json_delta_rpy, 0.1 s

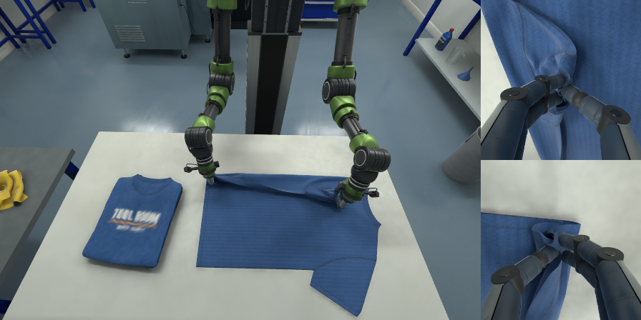R 520 -279 849, -25 1 -97, -94 -24 24, 0, tips 0 -10 146, 12 5 147, -12 6 148. L 633 218 885, -26 1 -97, 93 -28 -25, 0, tips 0 8 145, 12 -3 147, -12 -3 146. Base. Camera 1029 -154 1677, -58 0 -81, 0 100 0

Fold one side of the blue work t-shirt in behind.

{"right": {"position": {"x": 1.1, "y": -0.2, "z": -3.1}, "rotation": {"roll": -0.2, "pitch": 0.4, "yaw": 0.0}}, "left": {"position": {"x": 3.6, "y": 0.1, "z": -7.3}, "rotation": {"roll": 0.1, "pitch": 0.4, "yaw": 0.0}}}
